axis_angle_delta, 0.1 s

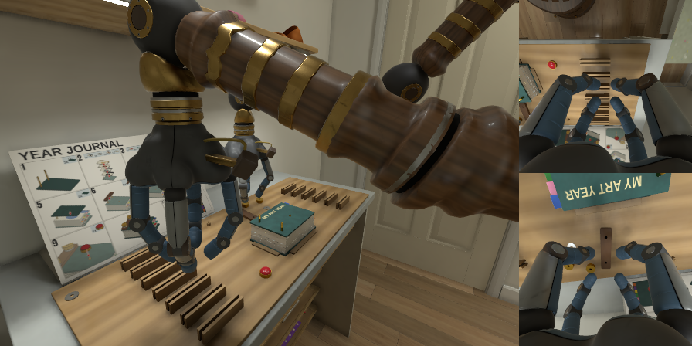R 707 -13 890, 0 -1 -100, 80 60 0, 58, tips 0 -38 179, 39 0 179, 0 39 179, -39 0 179. L 511 330 961, 0 0 -100, -71 71 0, 34, tips 0 27 179, 26 0 179, 0 -26 179, -26 0 179. Base. Camera 249 504 1168, 59 -75 -30, -79 -61 -1

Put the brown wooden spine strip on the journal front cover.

right position: -1.1 0.2 -3.1; rotation: 0.99 -0.16 0.01 0.2; gripper: 5.8; thumb: 0.0 0.0 0.0; index: 0.0 0.0 0.0; middle: 0.0 0.0 0.0; ring: 0.0 0.0 0.0
left position: 0.0 0.0 0.0; gripper: 3.4; thumb: 0.0 0.0 0.0; index: 0.0 0.0 0.0; middle: 0.0 0.0 0.0; ring: -0.1 0.0 0.1
base: 0.0 0.0 0.0
